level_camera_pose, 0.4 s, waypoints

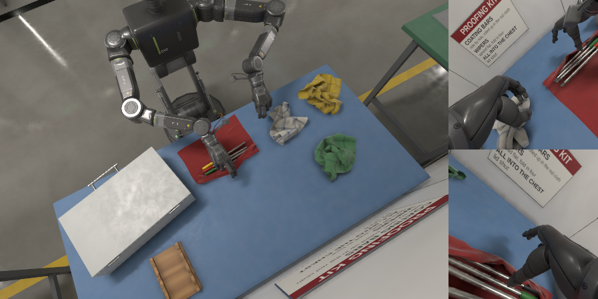R -52 1098 365, 19 93 -31, 49 -37 -79, 96, tips 16 -11 123, 24 103 125, 6 104 125, -10 40 66, -22 39 60. L 101 1053 615, 8 97 -24, -31 26 92, 25, tips 16 -27 123, 24 -67 125, 6 -67 125, -10 -41 65, -21 -40 59. Base. Camera 2019, -6 92 38, 100 6 0
R487774341519593469549463421096t500500500i500500500m500500500r500500500l500500500 L525763404508597476469526592025t500500500i500500500m500500500r500500500l500500500 B500500500

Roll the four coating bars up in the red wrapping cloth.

R491778338519593468549463421096i500501500l501500500 L526763404508597476470526592030t499503501i500497500m500498501r500500501l500500501
